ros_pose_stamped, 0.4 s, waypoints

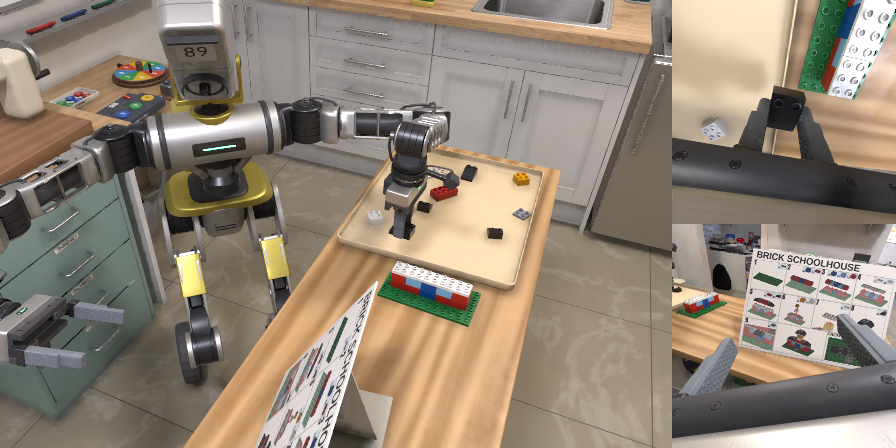R 640 -246 213, 40 91 -7, 87 -36 33, 110. L 405 328 98, -1 -1 -100, 70 -72 -1, 31. Base. Camera 1235 -91 818, -75 25 -61, 31 95 1
right_pose: {position: {x: 0.6396, y: -0.2458, z: 0.2129}, orientation: {x: -0.537, y: -0.497, z: -0.624, w: 0.272}}
right_gripper: {position: 0.1100}
left_pose: {position: {x: 0.4055, y: 0.3284, z: 0.0981}, orientation: {x: 0.927, y: 0.375, z: -0.008, w: 0.001}}
left_gripper: {position: 0.0306}
base: {forward: 0.0000, left: 0.0000, turn_left: 0.000}

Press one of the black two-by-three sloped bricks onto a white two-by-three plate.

right_pose: {position: {x: 0.6395, y: -0.2464, z: 0.2134}, orientation: {x: -0.537, y: -0.498, z: -0.624, w: 0.272}}
left_pose: {position: {x: 0.4773, y: 0.3089, z: 0.0823}, orientation: {x: 0.922, y: 0.387, z: 0.000, w: 0.002}}
left_gripper: {position: 0.0000}
base: {forward: -0.0003, left: 0.0001, turn_left: 0.000}
